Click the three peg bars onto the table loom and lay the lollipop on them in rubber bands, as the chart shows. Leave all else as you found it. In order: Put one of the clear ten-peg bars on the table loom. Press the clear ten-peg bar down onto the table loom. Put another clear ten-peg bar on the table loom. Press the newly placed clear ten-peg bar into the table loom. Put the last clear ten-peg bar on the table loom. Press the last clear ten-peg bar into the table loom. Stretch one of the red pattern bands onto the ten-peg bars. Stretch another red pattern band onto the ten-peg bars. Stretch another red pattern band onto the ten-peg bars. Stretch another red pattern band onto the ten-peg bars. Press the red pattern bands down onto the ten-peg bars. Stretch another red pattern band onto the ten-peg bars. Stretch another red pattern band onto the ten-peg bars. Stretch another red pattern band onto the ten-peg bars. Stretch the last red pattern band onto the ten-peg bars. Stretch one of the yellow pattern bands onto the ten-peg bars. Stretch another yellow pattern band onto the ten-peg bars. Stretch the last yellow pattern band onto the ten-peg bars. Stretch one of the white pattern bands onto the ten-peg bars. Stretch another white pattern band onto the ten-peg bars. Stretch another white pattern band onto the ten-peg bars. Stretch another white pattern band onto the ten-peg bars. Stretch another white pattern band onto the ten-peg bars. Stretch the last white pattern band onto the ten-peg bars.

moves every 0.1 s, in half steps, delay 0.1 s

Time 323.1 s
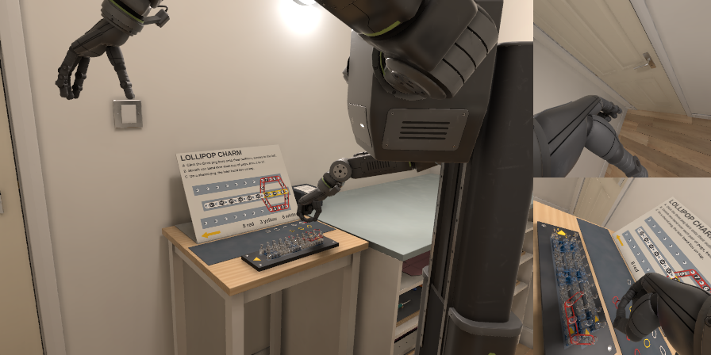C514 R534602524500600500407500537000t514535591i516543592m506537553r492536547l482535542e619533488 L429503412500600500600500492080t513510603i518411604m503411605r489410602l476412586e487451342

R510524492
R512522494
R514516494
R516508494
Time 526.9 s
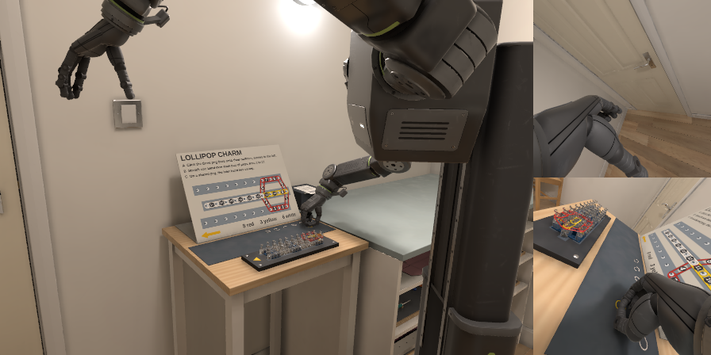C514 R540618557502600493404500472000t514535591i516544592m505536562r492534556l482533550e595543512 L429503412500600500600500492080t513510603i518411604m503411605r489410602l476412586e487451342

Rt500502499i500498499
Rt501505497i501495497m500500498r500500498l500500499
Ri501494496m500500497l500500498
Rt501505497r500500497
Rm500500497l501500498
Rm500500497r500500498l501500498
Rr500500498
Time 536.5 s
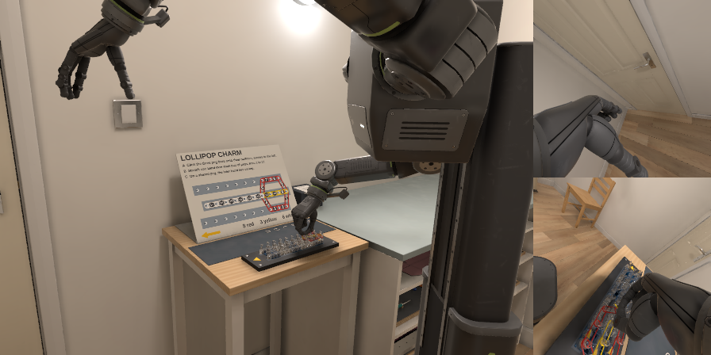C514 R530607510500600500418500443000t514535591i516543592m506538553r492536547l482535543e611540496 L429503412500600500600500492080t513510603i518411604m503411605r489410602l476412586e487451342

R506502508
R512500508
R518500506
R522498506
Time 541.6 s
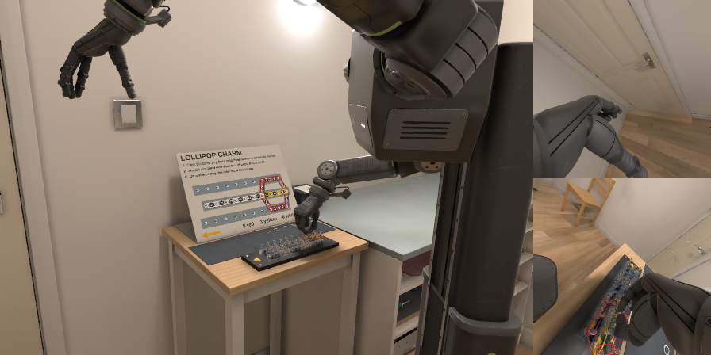C514 R532607512500600501418500443000t509527594i517539590m506537555r491535549l482535544e611539496 L429502413500600500600500492080t513510603i518411604m503411605r489410602l476412586e487452342

R492504496l500500499
R496502494i499500500
R510498500
R520498504i498497498
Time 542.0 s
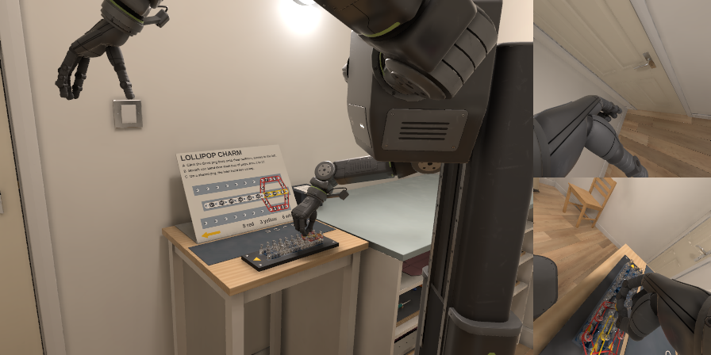C514 R530607512500600500418500442000t512538591i519540590m506538553r491536547l481535543e610540497 L428503412500600500600500492080t513510603i518411604m503411605r489410602l476412586e487452342

R526498508i500495497
R526500510
R524500510
R524502508t505500500i500501500m500499501r500499501l501500501
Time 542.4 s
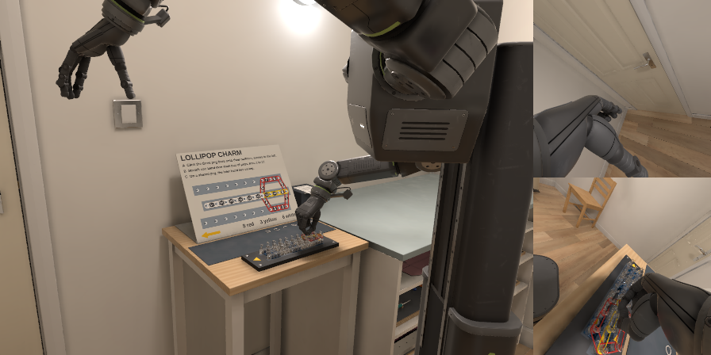C514 R533607512500600500418500443000t510537590i516541591m506538553r491536547l481535543e612538496 L429503412500600500600500492080t513510603i518411604m503411605r489410602l476412586e487451342

R520502506t504500500m499499504r500499504l501499503
R516502504t504499500m499499506r500498505l501498504
R508502506t504502499i501499499m500499506r500499505l500499504
R500500508t503502498m500500503r500499502
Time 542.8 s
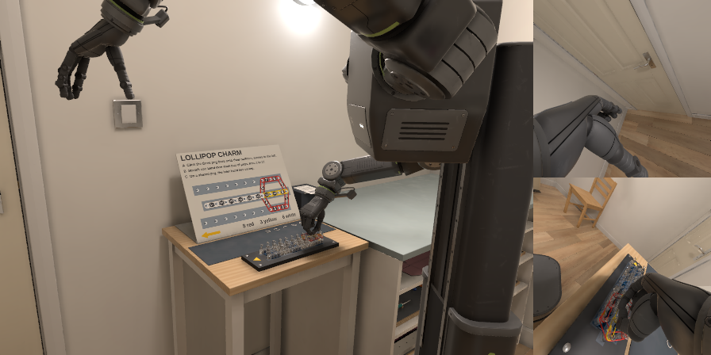C514 R537608514500600500418500443000t511536591i516543592m505537556r491535550l482534546e614537495 L429503412500600500600500492080t513510603i518411604m503411605r489410602l476412586e487451342

R494500510i500498499l500501500
R492500512500502500500i500498499m500500499r500500499l501500499
R492498510500514500500m500500498
R492498510500526500500r500501499
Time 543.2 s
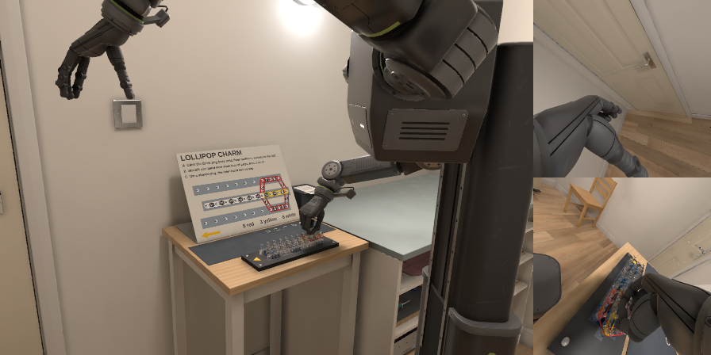C514 R536608516500600500418500443000t512536590i517543591m505537559r492534552l482534547e613537497 L429503412500600500600500492080t513510603i518411604m503411605r489410602l476412586e487452342

R494496508500534500500
R496496506500534500500i500499499
R498496500500538502500r500500499
R500500494500540502500
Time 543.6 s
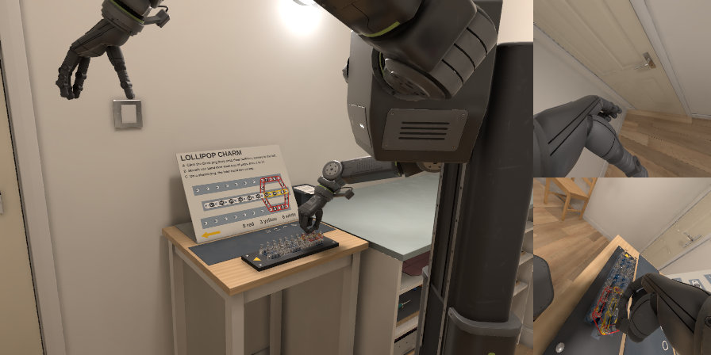C514 R535607517500600500410500457000t512536590i517543591m505537557r492535552l482533547e613538493 L429503412500600500600500492080t513510603i518411604m503411605r489410602l476412586e487451342

R502502492502530500500
R502504492
R502502494500506500500t502501499
hold
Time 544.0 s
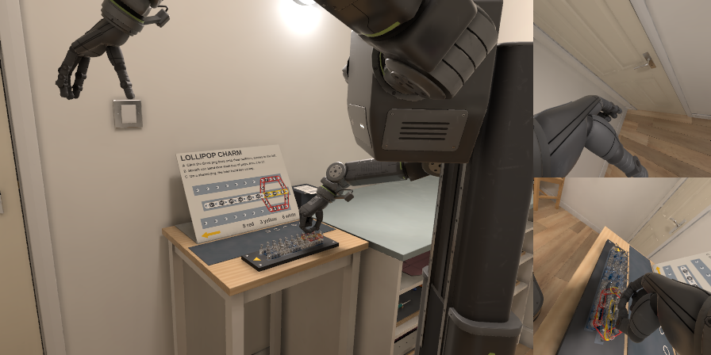C514 R535608517500600500404500474000t512536590i517543591m505537557r492534551l482533546e614540487 L429503412500600500600500492080t513510603i518411604m503411605r489410602l476412586e487451342

hold
Ri501500500
hold
R502500498
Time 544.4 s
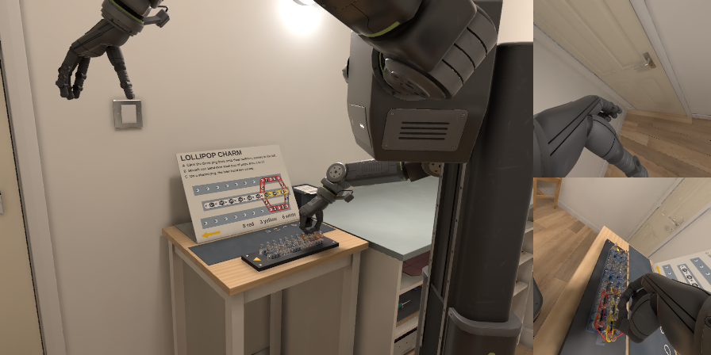C514 R534608516500600500403500475000t512535590i517543591m505537557r492534551l482533546e614540486 L429503412500600500600500492080t513510603i518411604m503411605r489410602l476412586e487451342

hold
Ri499500500
hold
hold
hold
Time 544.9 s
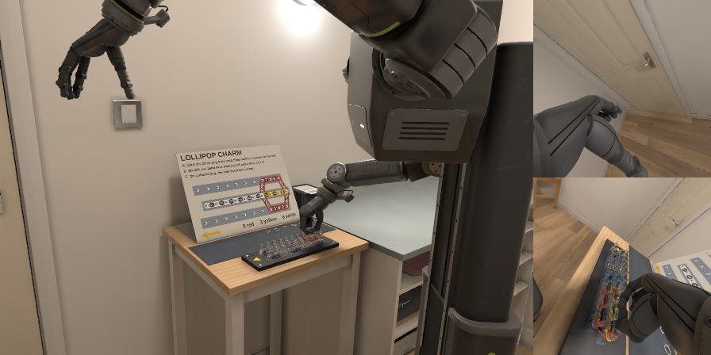C514 R535608516500600500403500474000t512535590i518543590m505537557r492534551l482533546e614540486 L429503412500600500600500492080t513510603i518411604m503411605r489410602l476412586e487451342

hold
R500488498
R500478496e504496492
R500468488
R500466480
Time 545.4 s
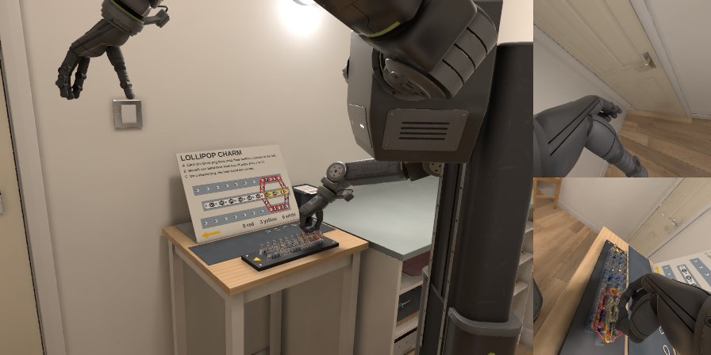C514 R534607516500600500403500474000t512535590i517543591m505537557r492534551l482533546e614539486 L429503412500600500600500492080t513510603i518411604m503411605r489410602l476412586e487451342

R500470476
R500476480
R500484486
hold
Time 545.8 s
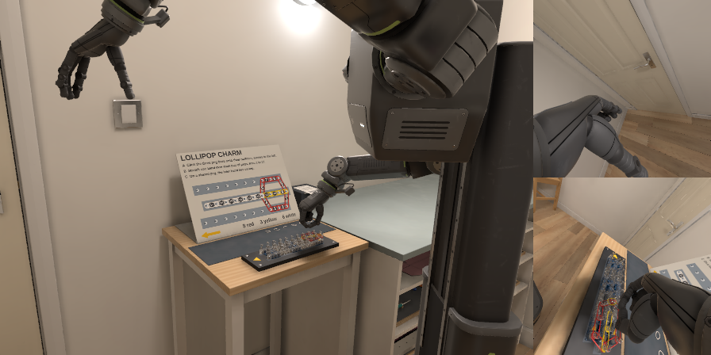C514 R534602513500600500403500475000t512535590i517543591m505537557r492534551l482533546e616538484 L429503412500600500600500492080t513510603i518411604m503411605r489410602l476412586e487451342

R502498496500500500500
hold
hold
hold
hold
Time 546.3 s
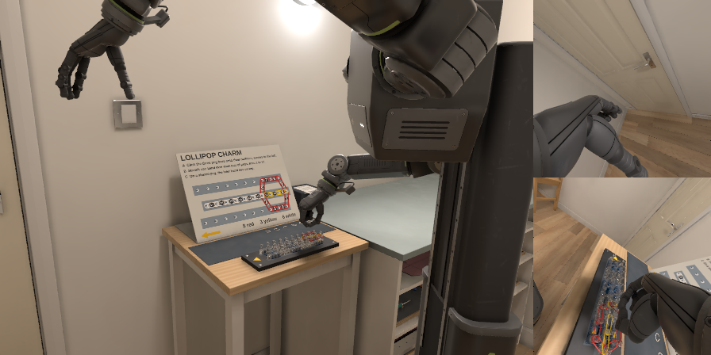C514 R534601512500600500403500474000t512535590i517543591m505537557r492534551l482533546e616538483 L429503412500600500600500492080t513510603i518411604m503411605r489410602l476412586e487451342

Rt502501499
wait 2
Rt502499499i500502500
R502498500t511505500i500509506m500500504r500500501
Rt527515498i499538512m499504526r500498513l501499503
Rt535526491i503564501m498536547r498515542l499502523
Rt530535481i505563488m498582532r493558547l491528540
